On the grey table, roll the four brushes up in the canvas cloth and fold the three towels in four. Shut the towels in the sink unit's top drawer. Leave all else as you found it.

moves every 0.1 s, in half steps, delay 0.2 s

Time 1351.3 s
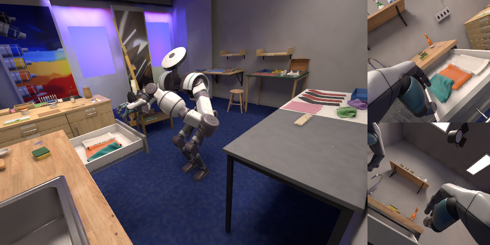C524 R358620580432530433478405479008t521543653i530572655m506572655e378651735 L406610510479597488583524549048t522476653i530408654m506408654e532617486

R538526531487504515500
R536528529487504513500
R525540520e529514516
R513552511e517508511
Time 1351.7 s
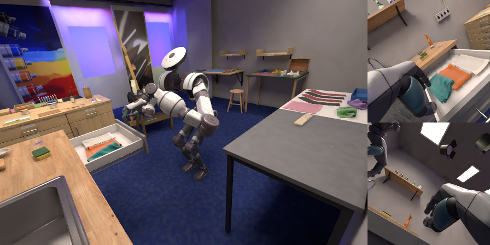C524 R367624587428516433488401489009t521543653i530572655m506572655e387655740 L406610510479597488583524549048t522476653i530408654m506408654e532617486

R504560504502502498500e515508509
R504562504504502496500e516508507
R504560504504500494500
R504560504504500494500
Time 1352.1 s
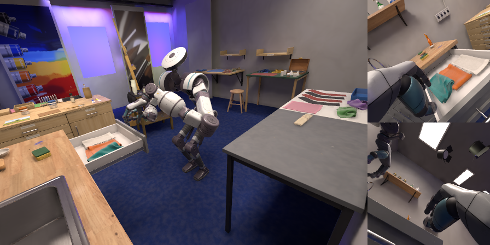C524 R370633589427514433490401491009t521543653i530572655m506572655e389657742 L406610510479597488583524550048t522476653i530408654m506408654e532617486

R496548496
R487536489504500498500
R481528485502500498500
R483528485502500496500
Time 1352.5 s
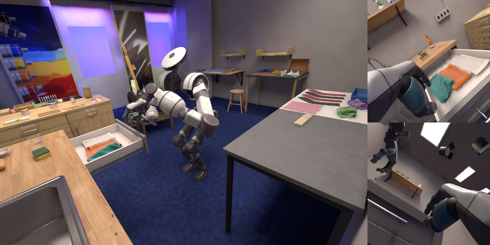C524 R370646589427517434487402489009t521543653i530572655m506572655e392659742 L406610510479597488583524550048t522476653i530408654m506408654e532617486

R485530485502500496500
R485528487
R488518493502500498500e494500494
hold
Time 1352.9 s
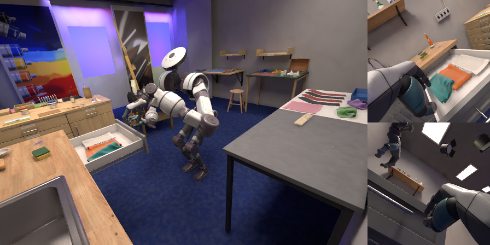C524 R367652586427520434485402487009t521543653i530572655m506572655e393661740 L406610510479597488583524550048t522476653i530408654m506408654e532617486

R500498500
hold
R498500498
R489500491
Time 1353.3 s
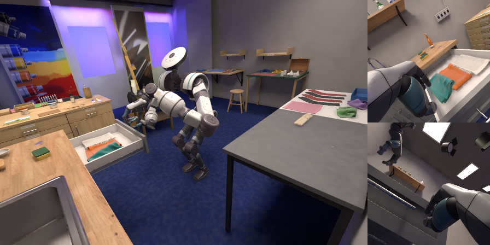C524 R365653585428521434485402486009t521543653i530572655m506572655e392661740 L406610510479597488583524550048t522476653i530408654m506408654e532617486

R481502483
R478502478
R477502480
R481500485
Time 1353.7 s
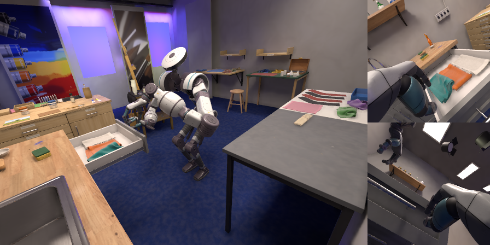C524 R364653583428521434485402486009t521543653i530572655m506572655e392662738 L406610510479597488583524550048t522476653i530408654m506408654e532617486

R485500487
R485502487
R483504485
R479504482i500502501e491502483
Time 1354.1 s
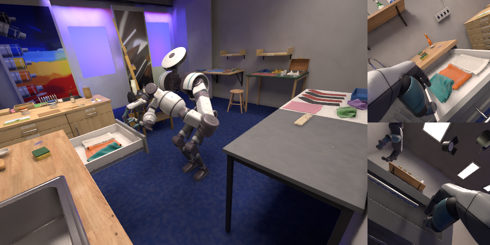C524 R360653580428520434485402486008t521543653i530571654m506572655e391663735 L406610510479597488583524549048t522476653i530408654m506408654e532617486

R477502480e489502481
R474502478e489506479
R472502474i500503501e492508475
R468502472e490508471
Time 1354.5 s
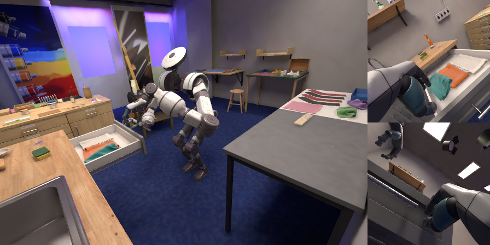C524 R356654576428520434485402486008t521543653i530571654m506572655e389664731 L406610510479597488583524550048t522476653i530408654m506408654e532617486

R464502469e488508469
R460502465e487510465
R457502461e487508461
R453502458i499503501e487508459
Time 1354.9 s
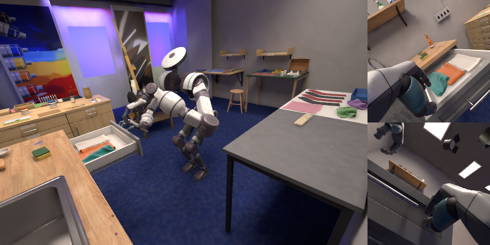C524 R351654572428520434485402486008t521543653i530572655m506572655e387665727 L406610510479597488583524550048t522476653i530408654m506408654e532617486

R451502456e485508457
R449502456e483508455
R445502454e483506453
R445502454e486506451
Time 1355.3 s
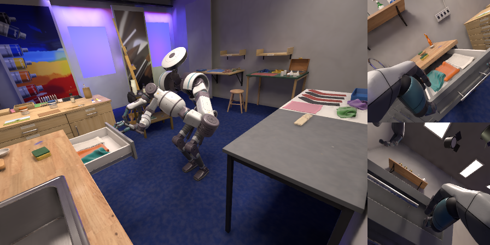C524 R342654563428520434485402486008t521543653i529572655m506572655e385667719 L406610510479597488583524550048t522476653i530408654m506408654e532617486

R445502454i500503500e484504449
R447502454e484502449
R445502454i501504501e484502449
R445502452e484500449
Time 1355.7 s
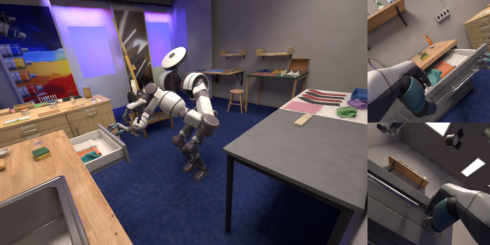C524 R332654554428520434485402486008t521543653i529572655m506572655e381668710 L406610510479597488583524550048t522476653i530408654m506408654e532617486

R445502452e484500447
R447502452e486496447
R447502454e486496447
R447502454e486494447
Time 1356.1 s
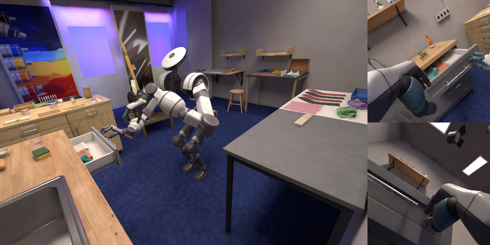C524 R320654544428520434485402486009t521543653i530573655m506572655e377668697 L406610510479597488583524550048t522476653i530408654m506408654e532617486

R447502452e484494445
R447502452i500502501e484492445
R447502454e486490443
R449502454e488488445
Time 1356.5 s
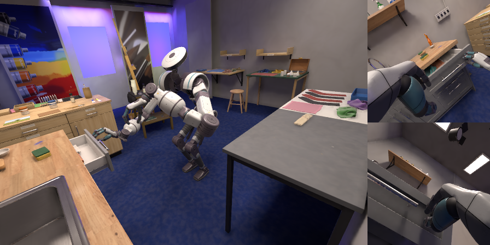C524 R311654535428520434485402487009t521543653i530573655m506572655e375667689 L406610510479597488583524550048t522476653i530408654m506408654e532617486

R449502456502502498500e488486445
R453502458e488486449
R455502461i499501500
R459502463
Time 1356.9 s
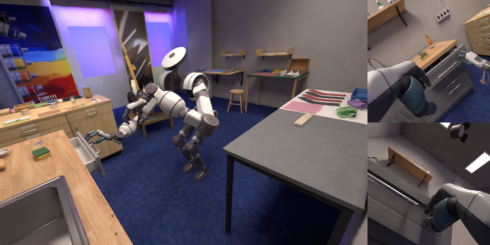C524 R300654525428520434485402486009t521543653i530573655m506572655e371664675 L406610510479597488583524550048t522476653i530408654m506408654e532617486

R460502467
R464502469i500501500
R466504471
R470504472
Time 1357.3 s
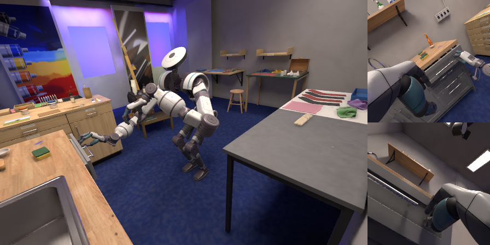C524 R292654518428520434485402486009t521543653i529573655m506572655e369661666 L406610510479597488583524550048t522476653i530408654m506408654e532617486

R472504474
R474502478
R476502478
R477502480
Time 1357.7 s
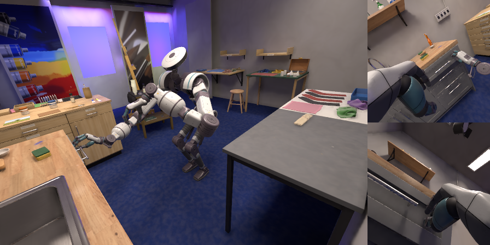C524 R286654513428520434485402486009t521543653i530573654m506572655e368658659 L406610510479597488583524550048t522476653i530408654m506408654e532617486

R479504482
R481504485i501501501
R483504485
R485504487
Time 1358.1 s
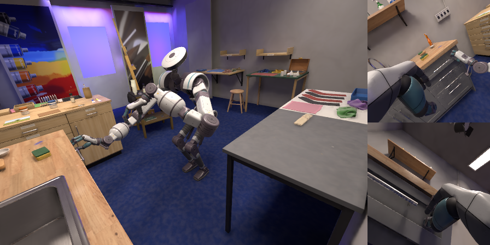C524 R282653509428520434485402486009t521543653i530573654m506572655e367656655 L406610510479597488583524550048t522476653i530408654m506408654e532617486

R489502487
R491498491i499499500
R492500493i499499499
hold
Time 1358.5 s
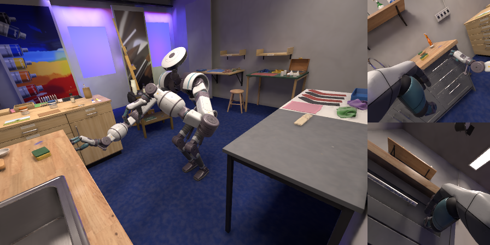C524 R279654507427520434485402486009t521543653i530574655m506572655e367653650 L406610510479597488583524550048t522476653i530408654m506408654e532617486

R498502498
hold
hold
R498500498
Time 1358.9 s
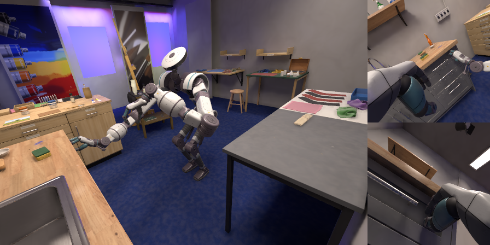C524 R278654506427521434485402486009t521543653i529573654m506572655e367653649 L406610510479597488583524550048t522476653i530408654m506408654e532617486

R494500496
R492500493
R491502491
R493504491500500498500i501502501
Ri501504502
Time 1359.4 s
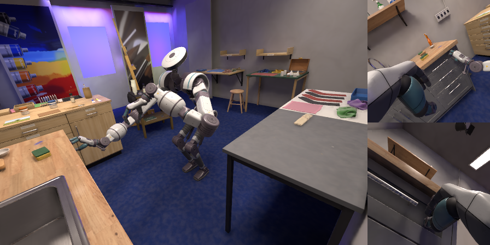C524 R278653505427520434485402486007t521543653i529570653m506572654e367652648 L406609510479597488583524549048t522476653i530408654m506408654e532617486

R492506493m500502501
Ri500505503
R494506494i500506503m500502501
R498506498m500502501
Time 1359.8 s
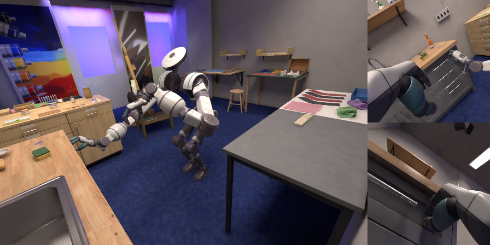C524 R277653505428520434485402487007t521543654i530569653m506571654e367652648 L406609510479597488583524549048t522476653i530408654m506408654e532617486

R502504502i500508502m500501500
R509500509
R515496515i500506501m500499500
R511498515i500500499
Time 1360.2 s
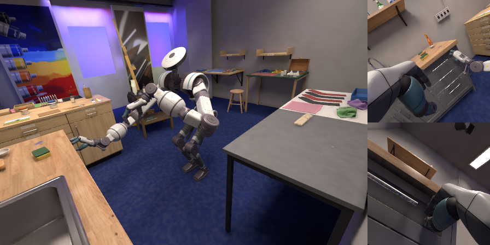C524 R278654506428521434484402486010t521543654i530573656m506573655e367653649 L406610510479597488583524550048t522476653i530408654m506408654e532617486

Ri500497499
R500500500i500496499
hold
R502500500t500499500i500500499m500501500 Lt500502500i500498500m500498500
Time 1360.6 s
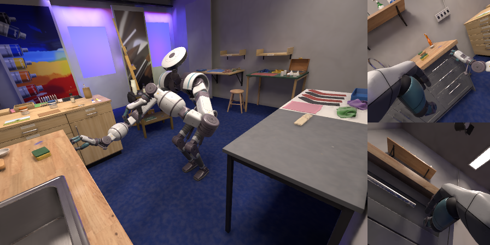C524 R280654508428521434484402486009t521543653i530574655m506572655e367654652 L406610510479597488583524550048t522476653i530408654m506408654e532617486

R511498511t500495500i500504500m500505500 Lt500505500i500495500m500495500
R522496524t500492500i500508500m500508500 Lt500509500i500492500m500491500
R530496532t500490500i500510500m500510500 Lt500511500i500490500m500490500
R532494534t500489500i500511500m500511500 Lt500511500i500489500m500489500
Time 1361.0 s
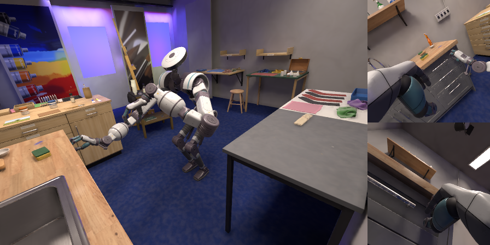C524 R281653509428521434484402486015t521540653i530575655m506576655e367655654 L406610510479597488583524550055t522480653i530404654m506404654e532617486

R533496539500500502500t500489500i500511500m500511500 Lt500511500i500489500m500489500
R537496541t500489500i500511500m500511500 Lt500511500i500489500m500489500
R539496545t500489500i500510500m500511500e506516559 Lt500511500i500489500m500490500
R543494543t500489500i500510500m500511500e506514557 Lt500511500i500490500m500490500
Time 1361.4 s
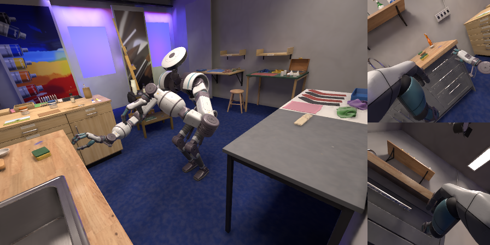C524 R288653517427521434484402486042t521527654i530589655m506589655e369659663 L406610510479597488583524550083t521493653i530390655m506390654e532617486

R543494545t500489500i500511500m500510500e508512557 Lt500511500i500490500m500490500
R543494545t500489500i500511500m500510500e510512555 Lt500510499i500491500m500489500
R541494545t500489500i500511500m500510500e510512555 Lt500507499i500494499m500492500
R543494545t501489500i500510500m500511500e510510553 Li500497499
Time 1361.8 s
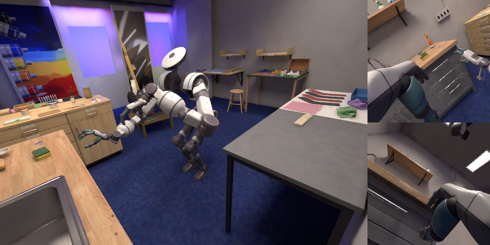C524 R298651528427521435484402486073t521512654i530605655m506605655e371663679 L406610510479597488583524549116t521510653i530373654m505374655e532617486

R543494545t501489500i500510500m500511500
R543494545t500489500i500510500m500511500 Lt500501500
R543496545t500489499m500511499
R541494545t500490498i500506500m500510499
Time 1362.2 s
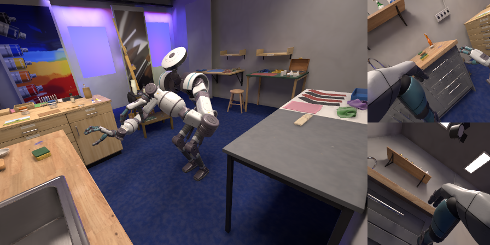C524 R307650537428521435484402486102t521497654i530619655m506619655e374665690 L406610510479597488583524549119t521514652i530373655m505370655e532617486

R541496545t500493498i500506499m500507499e508498551
R541496543t500496499i500506499m500504500e506496551
R541494543i500504499e509496547
R539496541e511498545
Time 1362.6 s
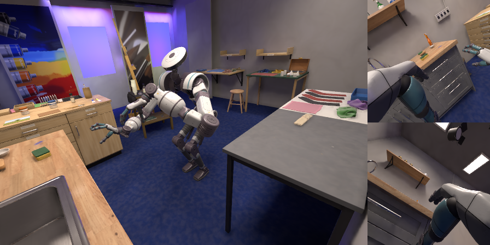C524 R316649547428521434484402486119t521487652i530628654m506630654e376665701 L406610510479597488583524549119t521514652i530373655m505370655e532617486

R539496539e511496543
R535496539e509496541
R533496537e509494539
R532496534
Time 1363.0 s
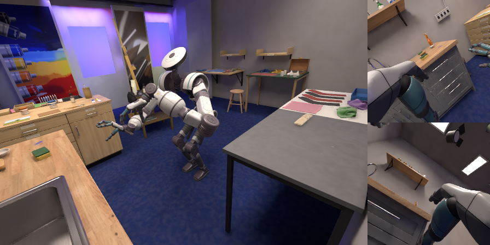C524 R324648555427521435484402486119t521486652i530628654m506630654e378665710 L406610510479597488583524550119t521514652i530373655m505370655e532617486

R532496532
R530496532
R526498528
R522496526
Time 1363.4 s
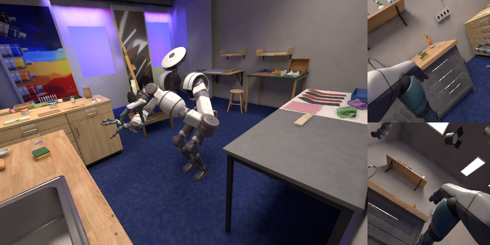C524 R330648561428522435484402486119t521486652i530628654m506630654e380664716 L406610510479597488583524550119t521514652i530373655m505370655e532617486

R522498522e502492522
R520498522
R519498519
R517498517
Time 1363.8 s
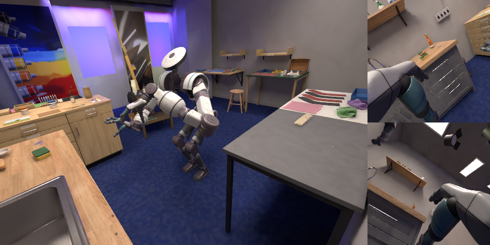C524 R336647567427521435484402486119t521486652i530628654m506630654e381662723 L406610510479597488583524550119t521514652i530373655m505370655e532617486

R515498515
R513498515500500502500
R511498513
R509500511
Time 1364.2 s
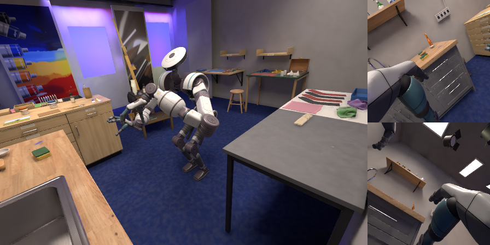C524 R339647571427521435484402486119t521486652i530628654m506630654e383661726 L406610510479597488583524550119t521514652i530373655m505370655e532617486

R509500509
R508500507
R506500504
R504500504
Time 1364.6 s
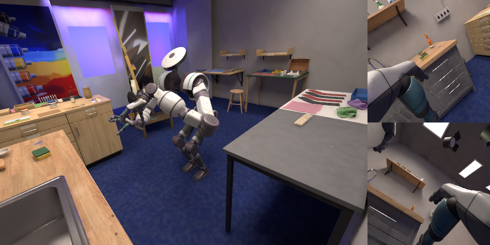C524 R341646573427521435485402486119t521486652i530628654m506630654e383661728 L406610510479597488583524550119t521514652i530373655m505370655e532617486

hold
hold
hold
hold
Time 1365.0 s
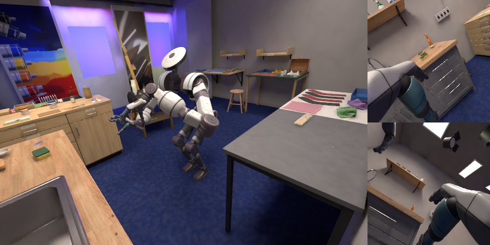C524 R341646573427521435485402486119t521486652i530628654m506630654e384661729 L406610510479597488583524550119t521514652i530373655m505370655e532617486

hold
hold
hold
hold
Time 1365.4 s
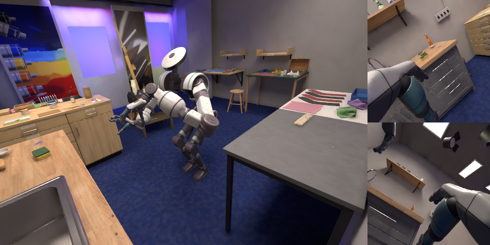C524 R341646573427521435485402486119t521486652i530628654m506630654e384661729 L406610510479597488583524550119t521514652i530373655m505370655e532617486

hold
hold
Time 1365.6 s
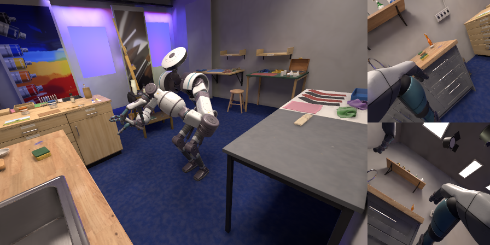C524 R341646573427521435485402486119t521486652i530628654m506630654e384661729 L406610510479597488583524550119t521514652i530373655m505370655e532617486

hold
hold
hold
hold
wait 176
done
